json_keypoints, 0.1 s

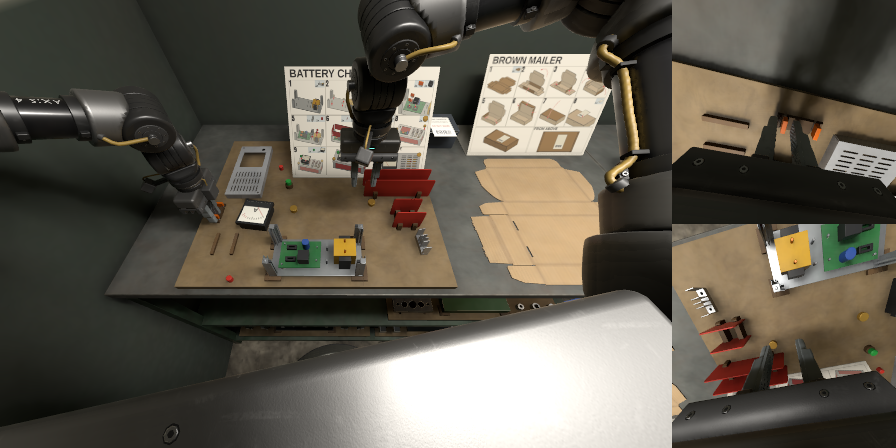R 488 -150 168, 0 0 -100, 18 98 0, 33. L 563 244 40, 0 0 -100, 98 -18 0, 19. Base. Head -11 55. Camera 121 -14 545, 56 -11 -82, -19 -98 0
{"right": {"points": [487.1, -150.5, 287.8, 482.7, -176.2, 167.7, 492.4, -124.4, 167.8]}, "left": {"points": [562.7, 244.1, 160.4, 582.0, 240.0, 40.4, 543.6, 247.2, 40.4]}, "base": [0.0, 0.0, 0.000], "head": [-0.192, 0.960]}

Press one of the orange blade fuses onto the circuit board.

{"right": {"points": [487.4, -150.5, 287.6, 482.9, -176.1, 167.5, 492.7, -124.3, 167.6]}, "left": {"points": [563.6, 244.0, 160.1, 573.5, 241.6, 40.1, 553.8, 245.4, 40.0]}}
